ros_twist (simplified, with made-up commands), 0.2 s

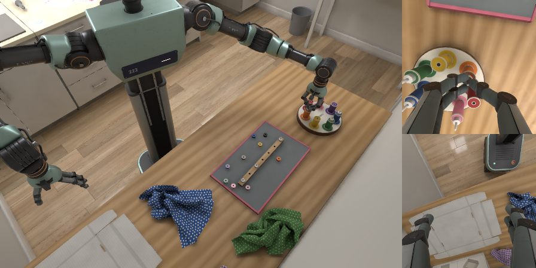R 415 -455 272, 0 0 -100, 0 100 0, 126, tips 0 -75 146, 12 74 147, -12 74 147. L 408 677 105, 0 0 -100, -91 -41 0, 0, tips 0 9 143, 12 -9 145, -12 -9 145. Base. Camera 964 -183 1056, -55 25 -80, 45 89 -3

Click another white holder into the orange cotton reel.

right_twist: {linear: {x: 0.000, y: 0.000, z: 0.000}, angular: {x: 0.00, y: 0.00, z: 0.00}}
right_gripper: {position: 0.126}
right_thumb: {thumb_x: 0.000, thumb_y: 0.000, thumb_z: 0.000}
right_index: {index_x: 0.000, index_y: 0.000, index_z: 0.000}
right_middle: {middle_x: 0.000, middle_y: 0.000, middle_z: 0.000}
left_twist: {linear: {x: -0.001, y: -0.001, z: -0.041}, angular: {x: 0.00, y: 0.00, z: 0.00}}
left_gripper: {position: 0.000}
left_thumb: {thumb_x: 0.000, thumb_y: -0.036, thumb_z: -0.017}
left_index: {index_x: 0.000, index_y: 0.026, index_z: -0.011}
left_middle: {middle_x: 0.000, middle_y: 0.026, middle_z: -0.011}
cmd_vel: {linear: {x: 0.000, y: 0.000}, angular: {z: 0.00}}
